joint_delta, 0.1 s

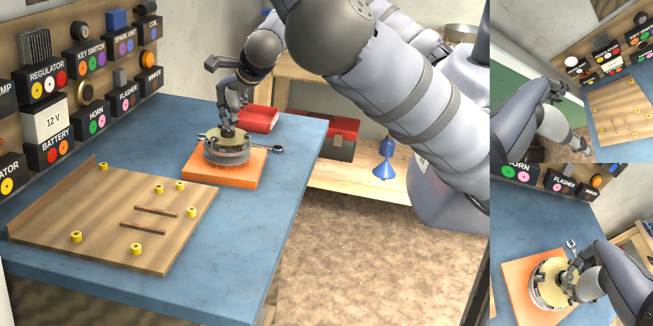R joints 121 28 -118 110 82 -93 128, 519 -165 118, 0 0 -100, 61 -79 0, 9, tips 15 30 124, 15 64 125, 7 44 74, -10 40 66, -22 39 60. L joints 125 20 -75 65 -100 104 -132, 580 120 443, 0 0 -100, -100 -9 0, 96, tips 15 12 123, 21 -106 124, 4 -106 125, -13 -107 122, -28 -104 102. Torso joints 603. Base. Camera 331 877 570, 12 -88 -46, -98 -17 6

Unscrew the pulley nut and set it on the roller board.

R499501500500499500499496t501505500i501497499m500500500r500500499l500500500 L500500500499500500499500 B500500500
